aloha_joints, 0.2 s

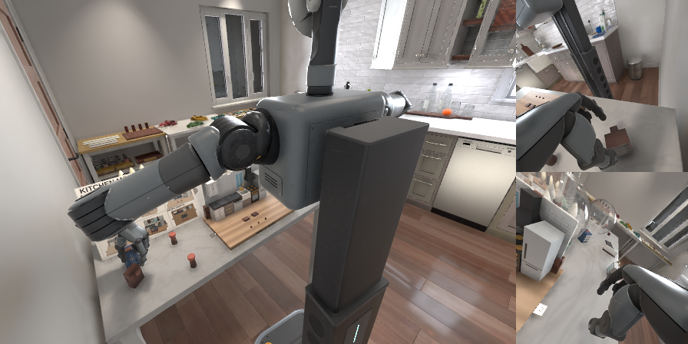R joints 30 86 -72 131 12 -49 88, 469 -249 1007, 1 0 -100, 100 0 1, 26, tips 17 17 123, 26 76 125, 6 44 75, -13 40 66. L joints 4 72 -21 85 94 -102 -118, 322 523 953, -19 19 -96, 57 82 5, 34, tips 17 -11 124, 27 -81 125, 6 -43 74, -13 -40 67. Torso joints 830. Base. Camera -347 388 1524, 79 -42 -45, -49 -87 -5
[0.072, 1.252, -0.369, 1.487, 1.646, -1.783, -2.052, 0.36, 0.017, -0.011, 0.124, 0.027, -0.081, 0.125, 0.006, -0.043, 0.074, -0.013, -0.040, 0.067, 0.523, 1.506, -1.257, 2.287, 0.214, -0.851, 1.543, 0.27, 0.017, 0.017, 0.123, 0.026, 0.076, 0.125, 0.006, 0.044, 0.075, -0.013, 0.040, 0.066, 0.830, 0.000, 0.000, 0.000]

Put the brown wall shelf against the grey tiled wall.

[0.083, 1.210, -0.403, 1.425, 1.601, -1.758, -2.094, 0.35, 0.017, -0.011, 0.124, 0.026, -0.081, 0.125, 0.006, -0.043, 0.074, -0.013, -0.040, 0.067, 0.523, 1.505, -1.257, 2.285, 0.215, -0.850, 1.542, 0.27, 0.016, 0.017, 0.123, 0.026, 0.076, 0.125, 0.006, 0.044, 0.074, -0.013, 0.040, 0.066, 0.830, 0.000, 0.000, 0.000]
